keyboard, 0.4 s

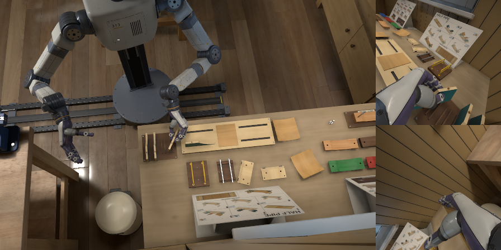R -393 1194 349, 90 9 -43, -43 34 -84, 96, tips 15 -12 123, 21 106 124, 4 106 125, -13 107 122, -28 104 102. L -51 1431 465, -36 60 -71, -91 -7 41, 4, tips 16 -37 124, 20 -56 126, 3 -55 125, -13 -55 122, -27 -54 109. Base. Camera 1528, 1 94 35, 100 -1 0

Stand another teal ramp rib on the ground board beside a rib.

L> d42 f6 w24 i3 e24 j2 x4
